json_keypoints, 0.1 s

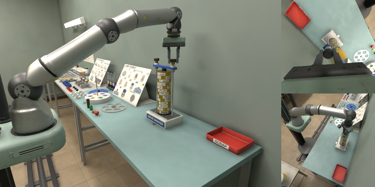R 714 -73 374, 0 0 -100, -82 57 0, 31. Base. Camera 44 -810 500, 51 81 -29, 84 -54 -3
{"arm": {"points": [714.6, -72.4, 493.8, 735.2, -87.0, 373.8, 693.4, -58.3, 373.9]}, "base": [0.0, 0.0, 0.000]}

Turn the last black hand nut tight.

{"arm": {"points": [714.4, -71.8, 493.9, 719.1, -81.3, 373.9, 708.9, -62.4, 373.9]}}
